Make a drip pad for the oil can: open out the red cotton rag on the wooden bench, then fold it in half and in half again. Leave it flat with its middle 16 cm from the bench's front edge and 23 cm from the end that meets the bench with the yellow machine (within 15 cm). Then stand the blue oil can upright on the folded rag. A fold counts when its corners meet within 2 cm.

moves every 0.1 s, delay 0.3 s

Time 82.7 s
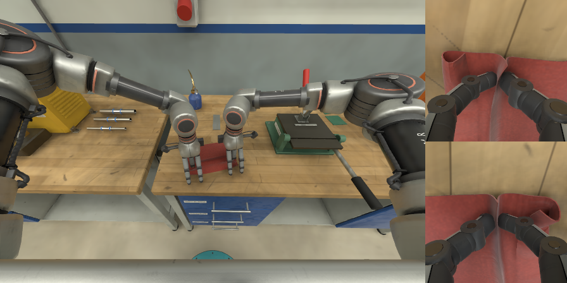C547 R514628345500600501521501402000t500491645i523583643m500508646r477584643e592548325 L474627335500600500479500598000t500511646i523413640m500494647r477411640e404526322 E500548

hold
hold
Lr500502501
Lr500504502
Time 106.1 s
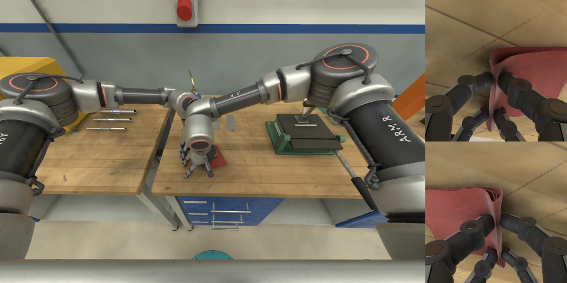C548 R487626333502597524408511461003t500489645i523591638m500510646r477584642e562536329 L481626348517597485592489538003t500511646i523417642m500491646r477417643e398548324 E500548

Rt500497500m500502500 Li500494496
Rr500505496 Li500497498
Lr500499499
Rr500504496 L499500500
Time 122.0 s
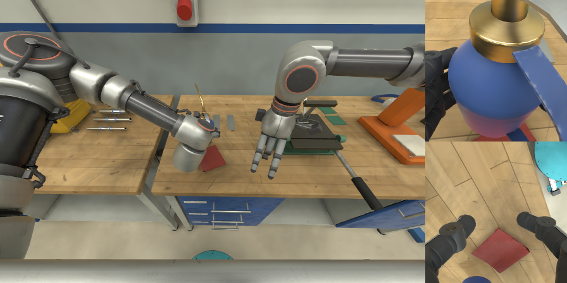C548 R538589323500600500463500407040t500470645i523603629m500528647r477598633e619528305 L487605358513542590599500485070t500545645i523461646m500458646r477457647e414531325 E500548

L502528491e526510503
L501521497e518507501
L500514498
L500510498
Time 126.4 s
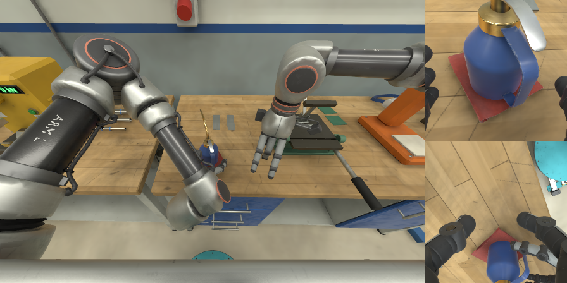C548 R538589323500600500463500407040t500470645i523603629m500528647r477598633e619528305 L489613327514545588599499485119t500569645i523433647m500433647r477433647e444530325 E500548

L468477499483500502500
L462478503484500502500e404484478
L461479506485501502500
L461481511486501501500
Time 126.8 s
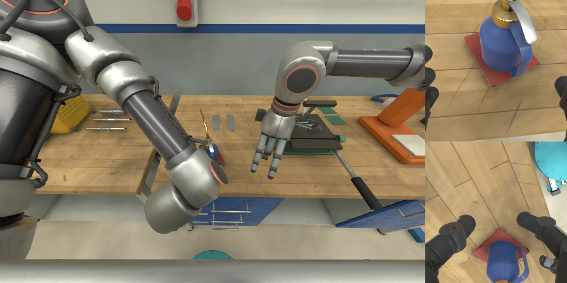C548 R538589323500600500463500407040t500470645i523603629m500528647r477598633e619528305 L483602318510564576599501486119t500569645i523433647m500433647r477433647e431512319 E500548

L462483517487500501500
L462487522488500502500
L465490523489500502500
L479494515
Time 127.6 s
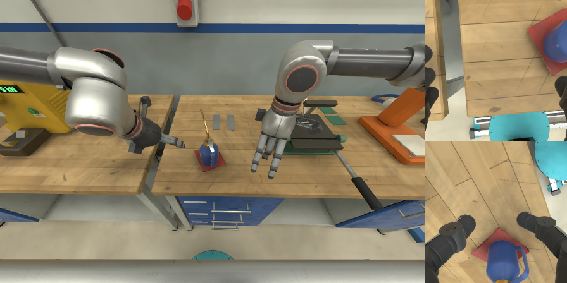C548 R538589323500600500463500407040t500470645i523603629m500528647r477598633e620528305 L453589328508588546599499485119t500569645i523433647m500433647r477433647e369515294 E500548

hold
hold
L500500500
hold
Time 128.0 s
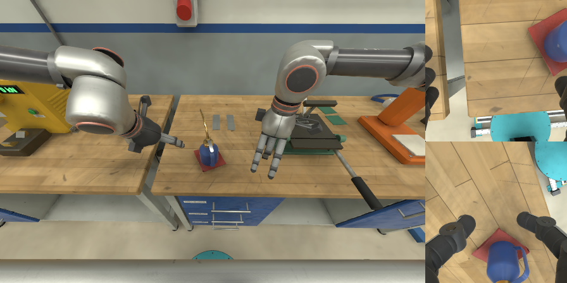C548 R538589323500600500463500407040t500470645i523603629m500528647r477598633e619528305 L453588328507588546599500485119t500569645i523433647m500433647r477433647e369515294 E500548

hold
hold
hold
hold
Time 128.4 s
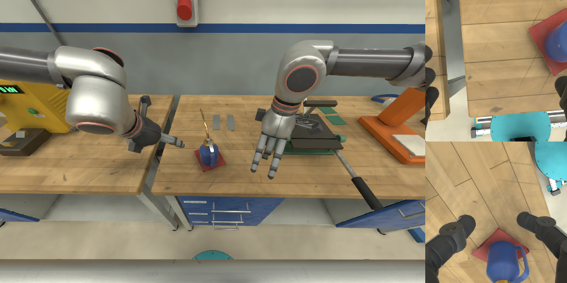C548 R538589323500600500463500407040t500470645i523603629m500528647r477598633e619528305 L453588328507588546599500485119t500569645i523433647m500433647r477433647e369515294 E500548

hold
hold
hold
hold
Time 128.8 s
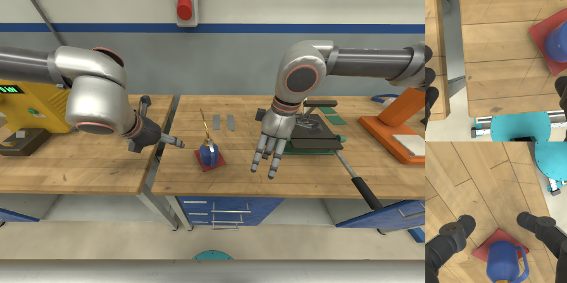C548 R538589323500600500463500407040t500470645i523603629m500528647r477598633e619528305 L453589328507588546599500485119t500569645i523433647m500433647r477433647e369515294 E500548

hold
hold
hold
hold
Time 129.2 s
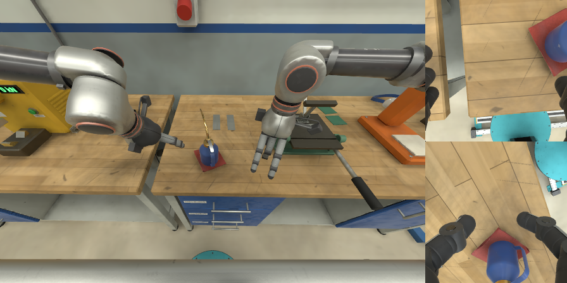C548 R538589323500600500463500407040t500470645i523603629m500528647r477598633e619528305 L453588328507588546599500485119t500569645i523433647m500433647r477433647e369515294 E500548

done
